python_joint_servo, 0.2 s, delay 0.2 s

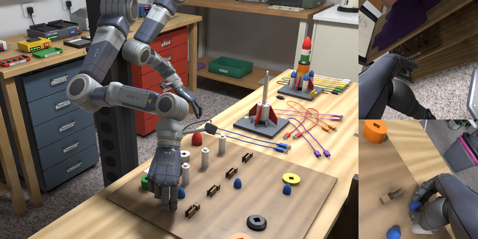R joints 85 47 -77 79 12 -77 67, 420 -578 836, -1 0 -100, 26 -96 0, 14, tips 15 33 124, 23 63 125, 6 61 125, -10 40 62, -21 39 56. L joints 66 -41 18 94 58 -62 -112, 125 254 650, 0 0 -100, -100 0 0, 96, tips 15 12 123, 21 -106 124, 4 -106 125, -13 -107 122, -28 -104 102. Torso joints 607. Base. Camera 724 -1224 1428, -36 82 -45, 92 39 -1
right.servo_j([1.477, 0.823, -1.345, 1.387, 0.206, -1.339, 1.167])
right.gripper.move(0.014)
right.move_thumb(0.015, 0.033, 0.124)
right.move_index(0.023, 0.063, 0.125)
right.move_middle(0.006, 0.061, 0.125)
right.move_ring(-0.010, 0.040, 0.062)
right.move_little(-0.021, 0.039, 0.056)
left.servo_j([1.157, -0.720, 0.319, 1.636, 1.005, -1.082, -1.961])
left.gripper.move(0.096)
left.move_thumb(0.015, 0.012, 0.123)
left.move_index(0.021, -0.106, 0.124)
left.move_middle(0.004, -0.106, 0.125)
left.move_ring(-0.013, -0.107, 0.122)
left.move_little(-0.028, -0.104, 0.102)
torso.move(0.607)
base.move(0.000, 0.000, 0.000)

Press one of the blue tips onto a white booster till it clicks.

right.servo_j([1.456, 0.954, -1.252, 1.451, 0.323, -1.479, 1.110])
right.gripper.move(0.001)
right.move_thumb(0.015, 0.040, 0.122)
right.move_index(0.023, 0.057, 0.124)
right.move_middle(0.006, 0.056, 0.123)
right.move_ring(-0.010, 0.040, 0.059)
right.move_little(-0.021, 0.040, 0.054)
left.servo_j([1.157, -0.720, 0.321, 1.636, 1.005, -1.084, -1.961])
